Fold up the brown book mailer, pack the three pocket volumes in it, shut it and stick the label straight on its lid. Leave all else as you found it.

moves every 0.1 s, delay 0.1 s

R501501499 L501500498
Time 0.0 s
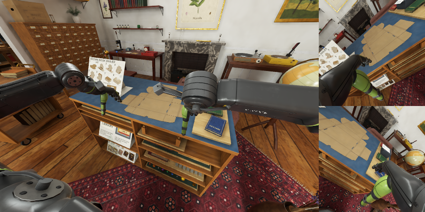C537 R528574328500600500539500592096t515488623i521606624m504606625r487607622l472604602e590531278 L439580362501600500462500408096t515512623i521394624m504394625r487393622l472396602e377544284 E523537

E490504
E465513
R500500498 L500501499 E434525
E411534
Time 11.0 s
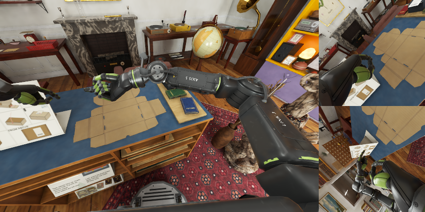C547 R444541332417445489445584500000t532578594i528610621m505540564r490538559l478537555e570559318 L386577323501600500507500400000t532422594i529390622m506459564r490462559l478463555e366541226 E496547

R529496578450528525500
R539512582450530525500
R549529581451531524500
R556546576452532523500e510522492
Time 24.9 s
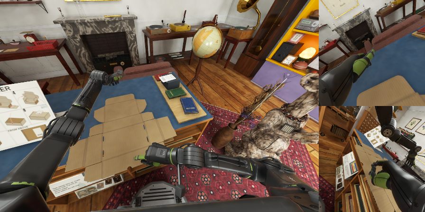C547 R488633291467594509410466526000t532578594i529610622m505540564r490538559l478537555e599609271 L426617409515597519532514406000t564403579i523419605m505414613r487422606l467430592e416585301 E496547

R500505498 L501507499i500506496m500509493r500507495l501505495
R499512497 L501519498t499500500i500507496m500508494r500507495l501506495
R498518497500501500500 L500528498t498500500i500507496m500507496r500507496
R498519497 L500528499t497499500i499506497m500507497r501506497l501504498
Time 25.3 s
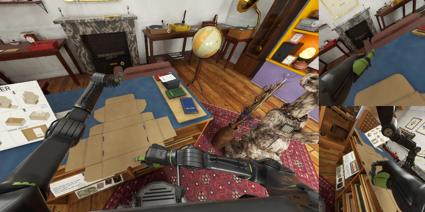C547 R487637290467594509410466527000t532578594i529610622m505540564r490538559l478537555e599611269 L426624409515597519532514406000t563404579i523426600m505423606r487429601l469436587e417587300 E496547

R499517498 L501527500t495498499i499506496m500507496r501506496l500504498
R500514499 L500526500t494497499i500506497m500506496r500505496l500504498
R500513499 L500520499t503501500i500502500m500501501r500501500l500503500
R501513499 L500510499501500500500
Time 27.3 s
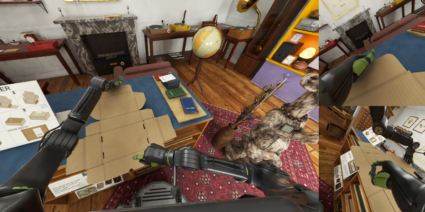C547 R483634294467594512413465534000t532578594i528610622m505540564r490538559l478537555e594614269 L429620399516597520532514406000t564404579i522432598m505429604r488434599l469441585e410593293 E496547

R474496531501517501500
R472497533501518501500e454520503
R475503530501517501500e458516501
R480513524501514501500
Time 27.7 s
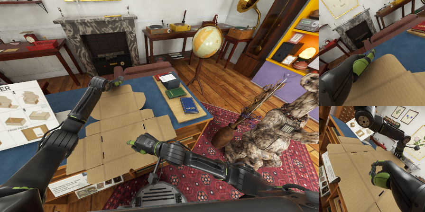C547 R473633308470593521424463554000t532578594i528610622m505540564r490538559l478537555e576623270 L429620398516597520532514406000t564404579i522432598m505429604r488434599l470441585e410593293 E496547

R488521514501509501500
R496523505
R503521498
R506517495
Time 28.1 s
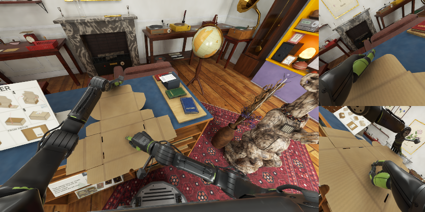C547 R470641312470592524429461559000t532578594i529613620m505540564r490538559l478537555e572626265 L429620398516597520532514406000t564404579i522432598m505429604r488434599l469441586e410593293 E496547

R505514495i500497501 L503491494l500500499
L506475484
Ri500492503 L508463477500501501500
R502507498 L509460473499501501500
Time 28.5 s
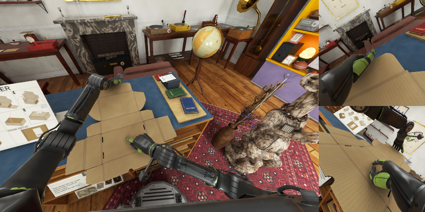C547 R470642311469592525430460559000t532578594i529619617m505540564r490538559l478537555e574626263 L431611393515597520532515406000t564404579i522432598m505429604r488434599l469441585e407593291 E496547

Ri501490504 L510461472498500501500
Ri500488505 L511463471498499501500
Ri500487505 L511465470497500502500e492487503
Ri499486506 L512466468497501502500l501502499e492485504
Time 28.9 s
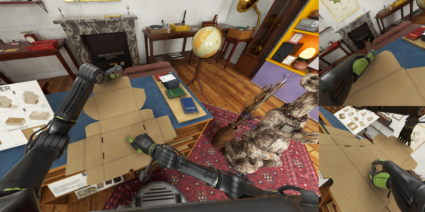C547 R470642311468591525430459559000t532578594i530618617m505540564r490538559l478537555e574626263 L435594381514597518531513406000t564404579i522432598m505429604r488434599l469440585e403590291 E496547

Ri499486506 L512469466496501502500
Ri499485506 L512472464495502501500l501502499
Ri498484506 L513476462494504501500t500501501l500502499
Ri498483506 L513478460493505501500e494483505
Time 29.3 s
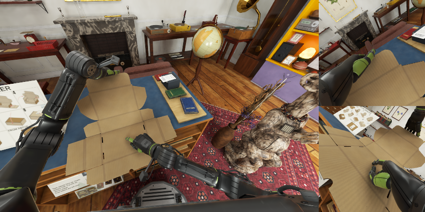C547 R470642311468591525430459559000t532578594i530617618m505540564r490538559l478537555e574626263 L440581366513598512528508404000t564404579i522432598m505429604r488434599l470441585e401585292 E496547

Ri498483506 L513481458492505502500l500502499e486473503
Ri498482506 L514484457491505503500t501501501e482466501
Ri498481507 L514487457490505503500e484464501
Ri498480507 L514490456490505502500e485464499
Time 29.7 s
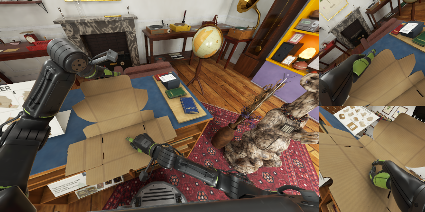C547 R470642311468591525430459559000t532578594i530614619m505540564r490538559l478537555e574626263 L445574348510599499520497402000t565405580i522432598m505429604r488434599l470442585e394574292 E496547

Ri497479507 L515493456490504503500t500500501e487465499
Ri497478507 L515496455490503504500e491466500
L515500455489504503500t499500500l500499501e495469500
Ri497478506 L515504456489504502500e494473498
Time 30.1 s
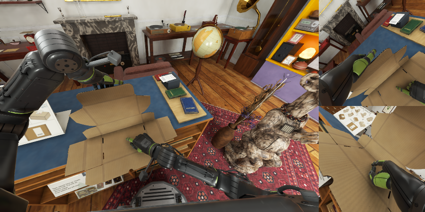C547 R470642311468591525430459559000t532578594i529612621m505540564r490538559l478537555e574626264 L451572328505599484515484403000t565405580i522431598m505429604r488434599l470443584e389560291 E496547

L515508457490505501500t500500499e496475497
Rt500500501i497479505 L515512457490506500500e493478495
L514517459490506500500e493479493
Rt500499501i498480504 L513522461490507499500i500500501e493479491
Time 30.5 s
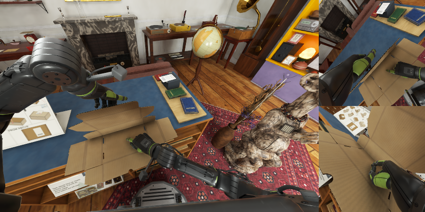C547 R470642312468591525430459558000t532579594i529609622m505540564r490538559l478537555e574626264 L457578310502595470508470405000t565405580i522432598m505429604r488434599l470442585e386552289 E496547

Rt500499501i498482504 L512528464489509499500e493483491
L510533467488510499500e496492494
Ri498482504 L508537473488510500500
Rt500498502 L507542479488509500500
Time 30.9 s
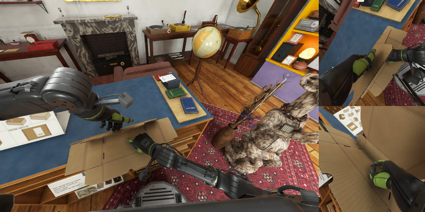C547 R470642312468591525430459559000t533579594i529609622m505540564r490538559l478537555e574626264 L460590295497589455495455411000t565405580i522432599m505429604r488434599l470442585e385549287 E496547

L505535487491506500500
Ri498483503 L503518494
L502505499499501500500
Ri498484503
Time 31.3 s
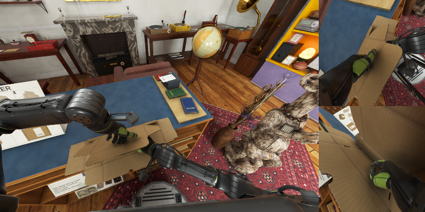C547 R470642312468591525430459559000t533579594i529608621m505540564r490538559l478537555e574626264 L461599291494585448490447416000t565405580i522432599m505429604r488434599l470442585e385555288 E496547

Rt501498502i498483504
L500490503503498500500i500500499
Rt500498503 L498471511509494500500
Rt500497503 L495458519512491500500
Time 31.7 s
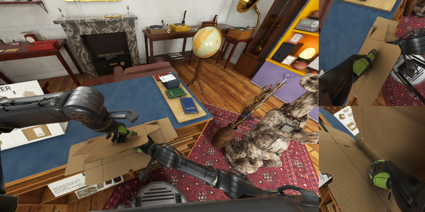C547 R470642312468591525430459559000t533579594i529608621m505540564r490538559l478537555e574626264 L461594294496588452493452412000t565405580i522432598m505429604r488434599l470442585e385551287 E496547

Ri497484504 L493457526512489500500
L492464533512489500500
L490472538511491500500
Ri498485504 L489478542511493501500i500500501
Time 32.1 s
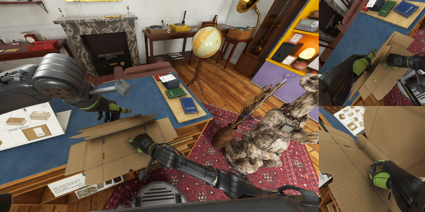C547 R470642312468591525430459559000t533578594i529608622m505540564r490538559l478537555e574626264 L457578308503595468507468405000t565405580i522432598m505429604r488434599l470442585e384544286 E496547

L488481544511493501500
Rt500497503 L487487546511494500500e499496498
Ri498486504 L486495547511495498500e496499495
Rt500497504 L485501547511496497500
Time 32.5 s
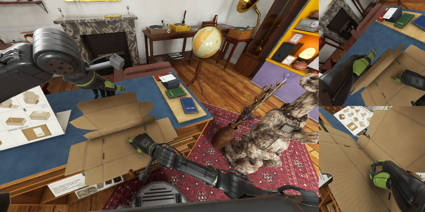C547 R470642312468591525430459559000t533578594i529608622m505540564r490538559l478537555e574626264 L451572329506598483516483403000t565405580i522432599m505429604r488434599l470442585e383542284 E496547

Ri498486504 L485504548511497496500
R502502499i498487504 L486507546511496497500
R499488502 L488511543509495498500
R499471504t500498501 L490511539508495499500
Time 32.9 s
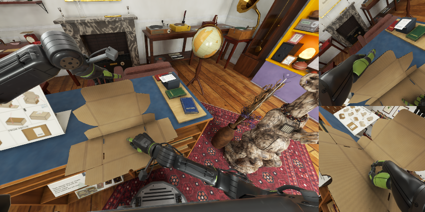C547 R470639312470592524429461559000t533576597i528601625m505540564r490538559l478537555e572626266 L445574349511599498521495402000t565405580i522432599m505429604r488434599l470442585e383547284 E496547

R502456505499499498500t500501498i499497501 L491507536507496499500
R513457509499497498500t500502497i501507498 L493496528505497499500
R526469518500493498500i501509497 L495482518
R537482526500491498500i501508497 L501483504504502501500
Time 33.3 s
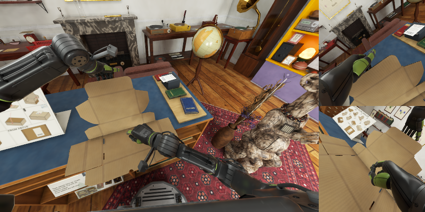C547 R475623317471593522426464556000t533577595i528603624m505540564r490538559l478537555e575620277 L441572361512599504525501403000t565405580i522432599m505429604r488434599l470442585e385548287 E496547

R542489531499490498500i501507497 L506500489508507501500e490500488
R542493532498490498500 L509521476511510501500
R541495532499491498500 L510536468513512501500
R541495532499491499500 L512542465514513500500
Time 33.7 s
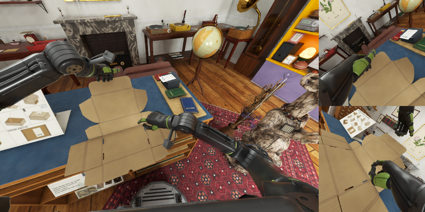C547 R492619330472594517417467545000t533577595i528609621m505540564r490538559l478537555e593605285 L444578354512598518512516402000t565405580i522432599m505429604r488434599l470442585e378552278 E496547

R542495532498490499500 L513544464514513500500
R542494533498490498500 L514544465514513501500
R542495532499491498500 L514544466513514501500
R541495532499491498500 L513544466513514500500
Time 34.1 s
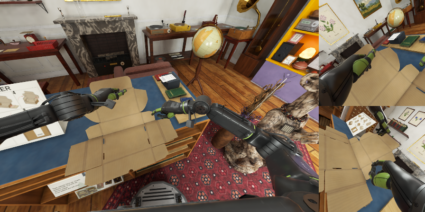C547 R510616344472595511411470534000t533577595i528609621m505540564r490538559l478537555e604592287 L449596340516593534492536407000t565405580i522432599m505429604r488434599l470442585e371562264 E496547

R541495532499490498500 L512544466514513500500
R532495524499492499500 L512543467514512501500
R515498511500496500500 L512542468514512501500e496516477
L511541468514513500500
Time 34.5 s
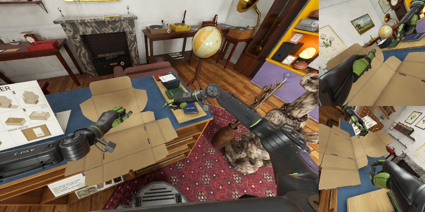C547 R523614354472596507407472525000t533577595i528609621m505540564r490538559l478537555e604589289 L455614326523584548476553419000t565405580i522432599m505429604r488434599l470442585e369571252 E496547

L510540469514513501500
R500500498500500499500 L509535473512511501500
L507520484
L503507495502502500500
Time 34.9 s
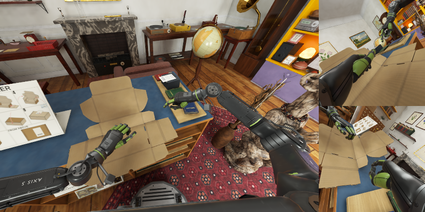C547 R523614354473596507407472525000t533577595i528609621m505540564r490538559l478537555e604589290 L459627315531577557464564432000t565405580i522432599m505429604r488434599l470442585e369578246 E496547

hold
hold
R500501499
hold
R500501498 L500499499
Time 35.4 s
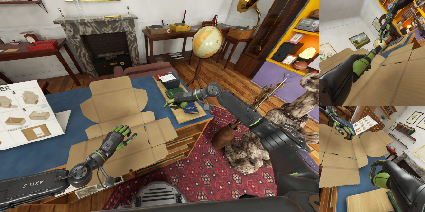C547 R523614354473596507407472525000t533577595i528609621m505540564r490538559l478537555e604589290 L459628315531577557464564433000t565405580i522432599m505429604r488434599l470442585e369578246 E496547

hold
R500500499
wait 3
Lt499499500i500496504m500499501
Lt497497498i501480515m500486511r500495506l499498501
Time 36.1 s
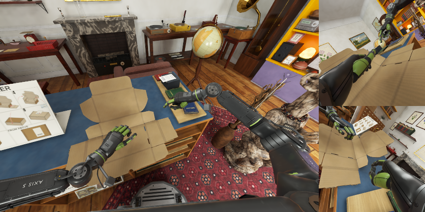C547 R523614354473596507407472525000t533577595i528609621m505540564r490538559l478537555e604589290 L459627315531577557464564433000t565405580i522432599m505429604r488434599l470442585e369577246 E496547

Lt497495496i502452513m500458517r499477517l498488510
Lt494494497i504439498m500432503r497449514l495466515
Lt496495497i503451484m500437486r495431492l492446502
Lt494496498i501479488m500463481r496450483l493456493
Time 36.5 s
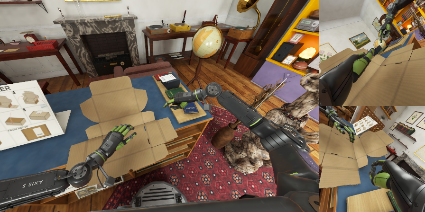C547 R523614354473596507407472525000t533577595i528609621m505540564r490538559l478537555e604589290 L459627315531577557464564433012t560399576i525373610m505371619r486394618l466417600e369577246 E496547

Li500493493r498482489l496476490
Lt498500501i501500500m500499500r500497497l499493495
Lt499506508i502508508m500531520r501515510l501502502
Lt495513514i503516513m500587515r504564516l504533515
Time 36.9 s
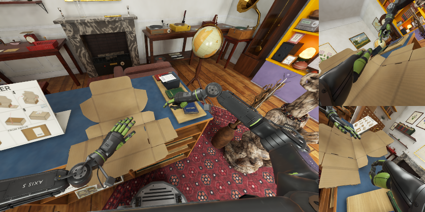C547 R523614354473596507407472525000t533577595i528609621m505540564r490538559l478537555e604589290 L459627315531577557464564433026t556397575i527361601m505350606r483360603l461382591e369577246 E496547

Lt486519516i502526518m501605470r507598483l512570500
Lt479516511m501571440r506580450l515573466
Lm501524453r504535447l509543450
Lt492506502i500505502l506509464
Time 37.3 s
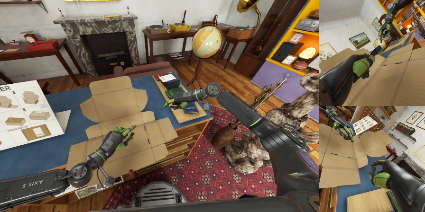C547 R523614354473596507407472525000t533577595i528609621m505540564r490538559l478537555e604589290 L459627315531577557464564433000t537416593i529387620m505460575r490463578l474462578e369577246 E496547

Lt498503499m500500493r500500492l503500490
Lt500503500m500499495r500499494l501499496
Lt500503501 B494501507
Lt501502501r500499497l500500498 B482504521
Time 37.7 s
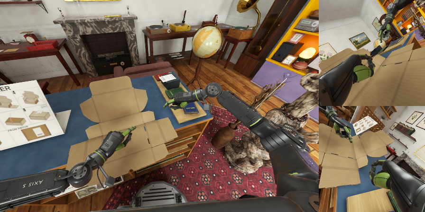C547 R523614354473596507407472525000t533577595i528609621m505540564r490538559l478537555e604589290 L459627315531577557464564433000t533420593i529390621m506460564r490463561l478463556e369577245 E496547

Lt499501501l500500499 B467508539
B455510553
B447510561
B447510562
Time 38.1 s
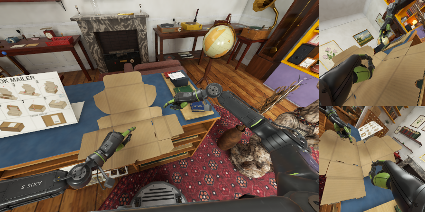C547 R523614352473596507407472525000t533577595i528609621m505540564r490538559l478537555e603588287 L459627314531577556464564432000t532422594i529390621m506460564r490463559l478463554e368577238 E496547

Ll500500501 B453510555
B465508542
B481504523
hold
